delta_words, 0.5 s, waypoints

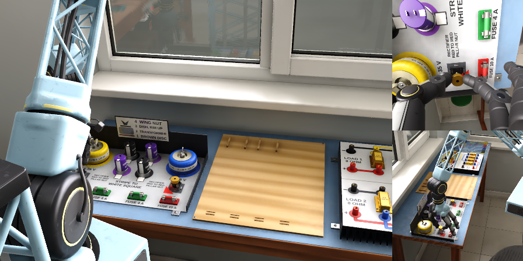R -385 792 1135, -2 100 -4, -37 -4 -93, 17, tips 0 -22 175, 30 95 176, 0 19 177, -30 96 176. Base. Camera 841, -2 52 85, 100 4 0

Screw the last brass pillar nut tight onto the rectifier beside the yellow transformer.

R down 11 close 15t500518493i500500500m500473488r500500500 B500500500
